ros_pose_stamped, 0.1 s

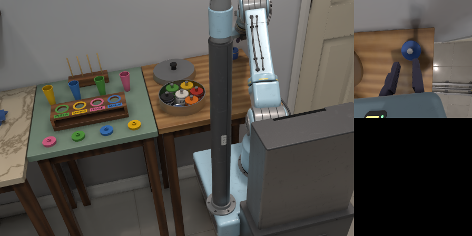R 752 -148 960, 46 8 -88, 16 -99 0, 28. Base. Camera -740 396 1798, 77 -12 -63, -21 -97 -8
pose: {position: {x: 0.7519, y: -0.1476, z: 0.9599}, orientation: {x: -0.967, y: -0.079, z: -0.241, w: 0.021}}
gripper: {position: 0.0275}
base: {forward: 0.0000, left: 0.0000, turn_left: 0.000}

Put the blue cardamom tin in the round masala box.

pose: {position: {x: 0.7572, y: -0.1525, z: 0.9539}, orientation: {x: -0.967, y: -0.080, z: -0.243, w: 0.020}}
base: {forward: 0.0000, left: -0.0001, turn_left: 0.000}
